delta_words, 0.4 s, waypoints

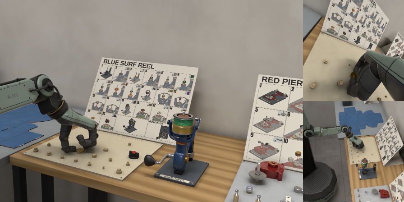R -213 441 1012, 4 100 3, 83 -4 56, 11, tips 22 34 129, 23 77 131, 8 52 89, -13 48 80. Base. Camera 440, 1 25 97, 100 -5 0

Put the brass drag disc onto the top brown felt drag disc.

R right 1 up 15 tipaway 0 close 11t501503498i501496497m500500496r500500497 B500500500
